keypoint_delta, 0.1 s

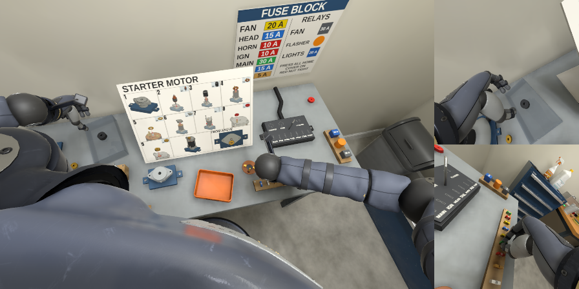R 254 675 213, 9 100 3, 99 -9 8, 0, tips 15 40 124, 16 54 125, 6 44 69, -10 40 61, -21 40 55. L -439 548 369, 0 100 0, 32 0 -95, 44, tips 15 -17 124, 23 -77 125, 6 -76 125, -10 -40 66, -21 -39 60. Base. Head 23 63. Camera 708, 0 89 45, 100 0 0

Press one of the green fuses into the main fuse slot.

R497483519t504524489i505477489m500500497r500501497l500500498 L500500500502500496499500504t500500500m500501500r500500500l501500500 B500500500 E500500
